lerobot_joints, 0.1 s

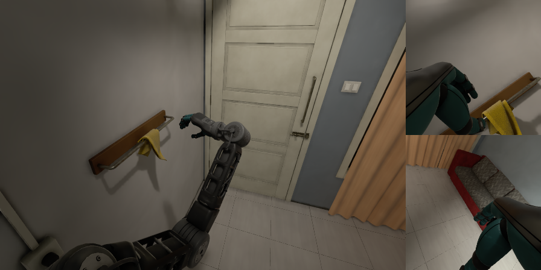R joints 34 29 -8 127 31 -115 25, 497 -259 1225, 0 0 -100, 100 0 0, 96, tips 15 -12 123, 21 106 124, 4 106 125, -13 107 122. L joints 36 27 29 95 -85 -95 42, 313 740 1338, -45 59 -68, 42 -53 -74, 37, tips 15 -21 124, 21 -73 125, 4 -73 125, -12 -73 122. Torso joints 486. Base. Head 74 29. Camera 185 88 1678, 24 85 -48, 96 -27 0
{"right_j1.pos": 33.6, "right_j2.pos": 28.6, "right_j3.pos": -8.2, "right_j4.pos": 126.7, "right_j5.pos": 30.8, "right_j6.pos": -115.0, "right_j7.pos": 25.2, "right_grip.pos": 100, "right_thumb_x.pos": 14.9, "right_thumb_y.pos": -12.0, "right_thumb_z.pos": 123.1, "right_index_x.pos": 21.1, "right_index_y.pos": 105.6, "right_index_z.pos": 124.2, "right_middle_x.pos": 3.9, "right_middle_y.pos": 106.3, "right_middle_z.pos": 125.3, "right_ring_x.pos": -12.5, "right_ring_y.pos": 106.7, "right_ring_z.pos": 121.6, "left_j1.pos": 36.5, "left_j2.pos": 26.7, "left_j3.pos": 29.1, "left_j4.pos": 94.9, "left_j5.pos": -84.7, "left_j6.pos": -94.7, "left_j7.pos": 42.0, "left_grip.pos": 39, "left_thumb_x.pos": 15.1, "left_thumb_y.pos": -20.6, "left_thumb_z.pos": 124.2, "left_index_x.pos": 21.0, "left_index_y.pos": -72.8, "left_index_z.pos": 124.9, "left_middle_x.pos": 3.6, "left_middle_y.pos": -73.0, "left_middle_z.pos": 125.2, "left_ring_x.pos": -12.2, "left_ring_y.pos": -73.0, "left_ring_z.pos": 121.6, "t1.pos": 486.0, "forward.pos": 0.0, "left.pos": 0.0, "turn_left.pos": 0.0, "pan.pos": 74.4, "tilt.pos": 28.6}

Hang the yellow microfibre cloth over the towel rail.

{"right_j1.pos": 33.6, "right_j2.pos": 28.5, "right_j3.pos": -8.1, "right_j4.pos": 126.7, "right_j5.pos": 30.8, "right_j6.pos": -115.0, "right_j7.pos": 25.2, "right_grip.pos": 100, "right_thumb_x.pos": 14.9, "right_thumb_y.pos": -12.0, "right_thumb_z.pos": 123.1, "right_index_x.pos": 21.1, "right_index_y.pos": 105.6, "right_index_z.pos": 124.2, "right_middle_x.pos": 3.9, "right_middle_y.pos": 106.3, "right_middle_z.pos": 125.3, "right_ring_x.pos": -12.6, "right_ring_y.pos": 106.7, "right_ring_z.pos": 121.6, "left_j1.pos": 36.6, "left_j2.pos": 26.8, "left_j3.pos": 28.8, "left_j4.pos": 94.8, "left_j5.pos": -84.9, "left_j6.pos": -94.9, "left_j7.pos": 41.9, "left_grip.pos": 39, "left_thumb_x.pos": 15.4, "left_thumb_y.pos": -19.9, "left_thumb_z.pos": 124.4, "left_index_x.pos": 21.0, "left_index_y.pos": -72.6, "left_index_z.pos": 124.9, "left_middle_x.pos": 3.4, "left_middle_y.pos": -73.7, "left_middle_z.pos": 124.9, "left_ring_x.pos": -12.2, "left_ring_y.pos": -73.1, "left_ring_z.pos": 121.5, "t1.pos": 486.1, "forward.pos": -0.1, "left.pos": -0.1, "turn_left.pos": 0.0, "pan.pos": 74.3, "tilt.pos": 28.7}
